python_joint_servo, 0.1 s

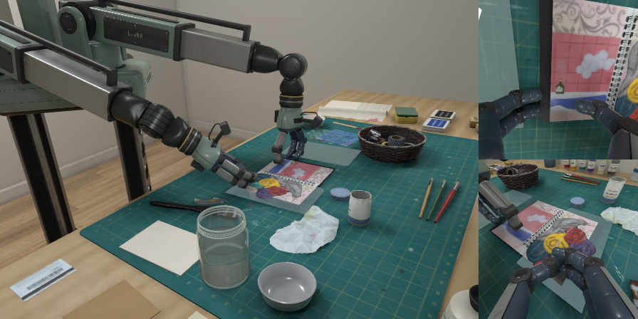R joints -54 73 252 46 -33 30, 442 546 28, 8 79 -61, 100 -10 0, 0, tips 0 3 141, 12 -1 144, -12 -3 142. L joints 63 78 167 7 -80 73, 332 663 9, 9 -8 -99, 74 -66 12, 44, tips 0 31 129, 12 -30 132, -12 -30 132. Torso joints 613. Camera 1182 441 405, -91 10 -40, 13 99 -5
right.servo_j([-0.951, 1.275, 0.252, 0.800, -0.582, 0.520])
right.gripper.move(0.000)
right.move_thumb(0.000, 0.003, 0.141)
right.move_index(0.012, -0.001, 0.144)
right.move_middle(-0.012, -0.003, 0.142)
left.servo_j([1.102, 1.363, 0.167, 0.122, -1.395, 1.282])
left.gripper.move(0.044)
left.move_thumb(0.000, 0.031, 0.129)
left.move_index(0.012, -0.030, 0.132)
left.move_middle(-0.012, -0.030, 0.132)
torso.move(0.613)

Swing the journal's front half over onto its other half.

right.servo_j([-0.954, 1.268, 0.254, 0.802, -0.581, 0.517])
right.move_thumb(0.000, 0.024, 0.125)
right.move_index(0.012, -0.019, 0.133)
right.move_middle(-0.012, -0.019, 0.132)
left.servo_j([1.097, 1.385, 0.164, 0.126, -1.419, 1.288])
left.gripper.move(0.029)
left.move_index(0.012, -0.024, 0.130)
left.move_middle(-0.012, -0.024, 0.130)
